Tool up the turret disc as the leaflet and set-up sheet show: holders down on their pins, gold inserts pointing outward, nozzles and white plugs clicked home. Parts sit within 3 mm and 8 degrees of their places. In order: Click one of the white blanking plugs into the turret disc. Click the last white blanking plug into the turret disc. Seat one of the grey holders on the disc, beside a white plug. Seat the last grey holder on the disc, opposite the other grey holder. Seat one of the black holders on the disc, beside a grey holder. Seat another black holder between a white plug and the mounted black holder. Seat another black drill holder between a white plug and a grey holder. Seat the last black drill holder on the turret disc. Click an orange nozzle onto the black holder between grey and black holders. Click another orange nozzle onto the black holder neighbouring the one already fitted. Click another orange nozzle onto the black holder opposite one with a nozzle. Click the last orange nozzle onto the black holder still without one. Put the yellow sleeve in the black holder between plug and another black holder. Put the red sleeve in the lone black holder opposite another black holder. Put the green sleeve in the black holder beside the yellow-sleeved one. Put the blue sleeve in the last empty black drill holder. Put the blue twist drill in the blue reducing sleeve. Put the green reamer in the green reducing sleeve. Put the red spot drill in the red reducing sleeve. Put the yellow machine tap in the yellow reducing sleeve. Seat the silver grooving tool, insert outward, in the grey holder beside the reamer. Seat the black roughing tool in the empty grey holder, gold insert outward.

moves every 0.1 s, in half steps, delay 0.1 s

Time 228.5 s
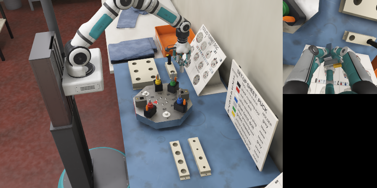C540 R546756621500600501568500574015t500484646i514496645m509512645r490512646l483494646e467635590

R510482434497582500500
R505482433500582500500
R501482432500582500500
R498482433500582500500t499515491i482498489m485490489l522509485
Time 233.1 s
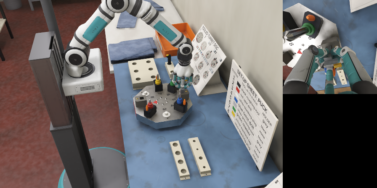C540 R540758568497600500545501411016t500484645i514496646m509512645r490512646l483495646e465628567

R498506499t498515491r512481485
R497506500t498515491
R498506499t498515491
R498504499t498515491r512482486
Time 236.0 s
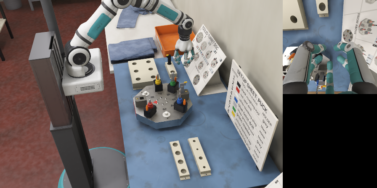C540 R546750624498600499570501428043t500470646i528491647m517524646r483524647l472491647e466634591

R475524629502476497500
R467522624501478498500
R464522618503478500500
R458520612503478500500
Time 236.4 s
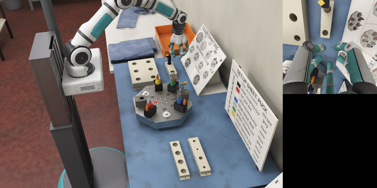C540 R540755652499600499581500441043t500470646i528491647m517524646r483524647l472491647e466641604

R452520603501482498500
R454526590501486498500
R467538575503490500500
R482560551502494501500
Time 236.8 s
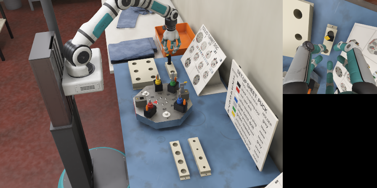C540 R531762672500600500587500451043t500470646i528491647m517524646r483524647l472491647e463648615

R490586525500496500500
R495588507
R498568499
R498538496
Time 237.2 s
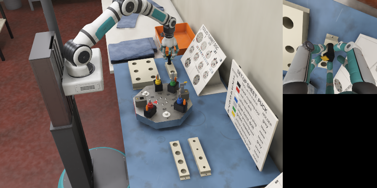C540 R530779676500600499588500453043t500470646i528491647m517524646r483524647l472491647e467659620

R498514496
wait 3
R498498499
Rt500503500i497501500m498497500r502496499l504501499
R500496497500498500500t500504500i496502500m497496500r503495499l506502499
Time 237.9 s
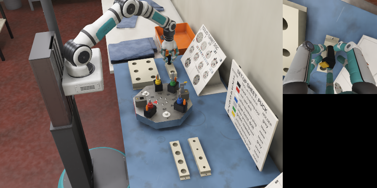C540 R530782676500600500588500453043t500470646i528491647m517524646r483524647l472491647e467660620

Rt500504500i496502500r503496500
R500496497t500504500i495502500m497496500r503496500l505502500
Rt500504500i495501500m497496500r503497500l504501500
Rt500504500i495501500m497496500r503496500l504501500
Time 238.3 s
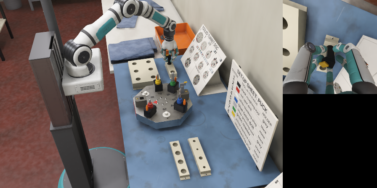C540 R530781676500600499588500453032t500475646i523493647m514520647r486519647l478493646e467660620

Rt500504500i495501500m497496500r503496500l505501500
Rt500504500i495502500m497496500r503496500l504501500
Rt500504500i495502500m497496500r503496500l500501500
Rt500505500i495502500m497496500r503496500l499500500
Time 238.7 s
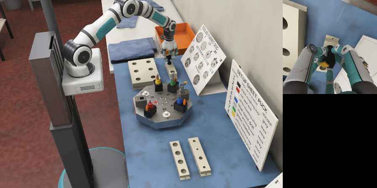C540 R530781676500600499588500453022t500480646i518494647m511515647r489515647l482494647e467660620

Rt500499500i494502500m499499500r500499500
Rt500505497i492503495m495493495r505493495l509503496
Rt500511493i485505490m490486490r511486490l517506491
Rt500513493i485505489m490486490r512486489l518506490
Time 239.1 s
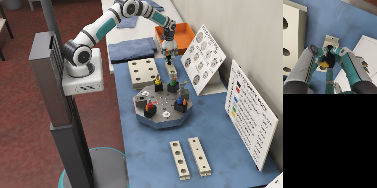C540 R530781676500600499588500453019t500481646i515495647m510513647r489513647l482494646e467660620

Rt500511494m491487491r511487491l515506492
Rl513506493
Rt500510495l512507493
R500494497
hold
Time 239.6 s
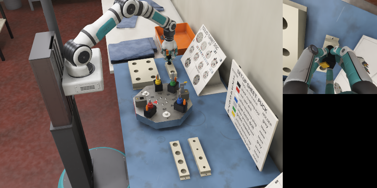C540 R530781675500600499588500453018t500482646i515495646m510513646r490513646l484494646e467660620

hold
hold
R497474498
R498450496
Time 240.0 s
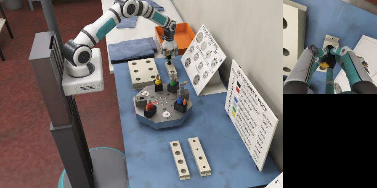C540 R530780675500600499588500453018t500482646i515495646m510513646r490513646l484494646e467659620

R496432495t500512494i484506490m490485489r512486489l513508492
R490424486t500513493i482507488m488483487r513484487l515509490
R473426462t500515492i480508486m487481486r515482485l517510488
R454436434
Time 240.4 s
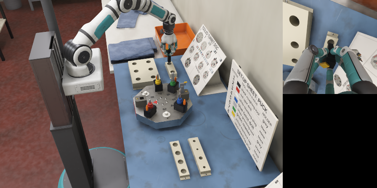C540 R528765672500600500588500453017t500483646i515495646m510513646r490513646l485494646e462647615

R435454415t500514492l517510489
R425470408i479507486
R423478400500500500500
R425478391
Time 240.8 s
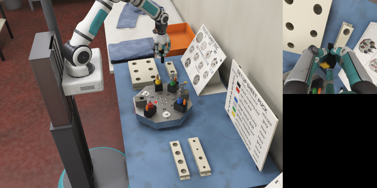C540 R513758652501600500588500453017t500483646i515495646m510513646r491513646l485494646e452629603

R427478385
R429478382
R437476378
R442476374l516510489
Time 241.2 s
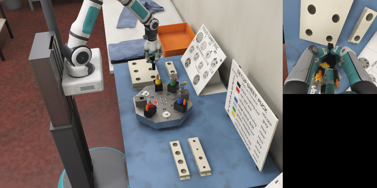C540 R498754627501600500588500453017t500483646i515495646m510513646r491513646l485494646e441616589

R448476371
R455478369
R464478367499498502500
R469478366
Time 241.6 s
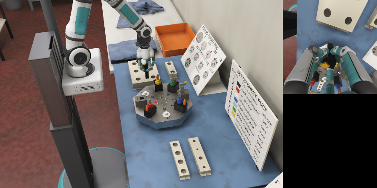C540 R489750599500600501589500454017t500483646i515495646m510513646r491513646l485494646e428609575

R476478366i480508486m487481485l515511489
R481480367
R485484375
R486490388
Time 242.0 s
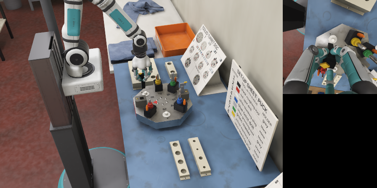C540 R485746571500600501589500454017t500483646i515495646m510513646r491513646l485495645e419606566

R487504420
R493514454
R498512479
hold
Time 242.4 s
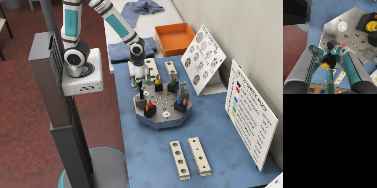C540 R483749560500600501589500454017t500483646i515495646m510513646r491513646l485495645e420606564

hold
hold
Rt501513492i480509486m486481485r515482485l514510490
hold
R501500498
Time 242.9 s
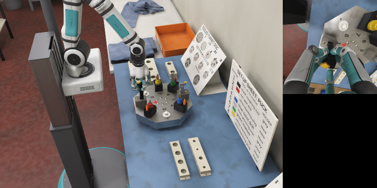C540 R483749560500600500589500454017t500483645i515495646m510513646r491513646l485495645e420606565

hold
hold
hold
R498498499
R497498500500504497500
